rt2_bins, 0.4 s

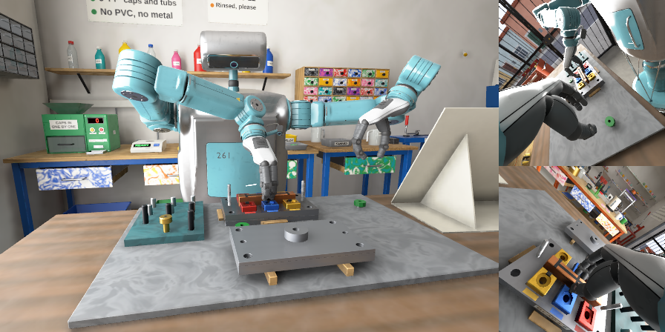R 423 36 945, 2 3 -100, 100 1 2, 15, tips 15 33 124, 23 63 126, 7 63 126. L 429 306 1035, 0 0 -100, -8 100 0, 41, tips 15 -18 124, 23 -74 126, 7 -74 125. Base. Camera 1033 -118 1136, -96 18 -19, 18 98 0

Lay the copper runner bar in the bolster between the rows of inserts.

0 128 127 143 128 128 126 197 127 125 128 128 133 128 128 131 128 128 128 128 128 128 128 146 128 128 128 128 128 128 128 128 128 128 128 128
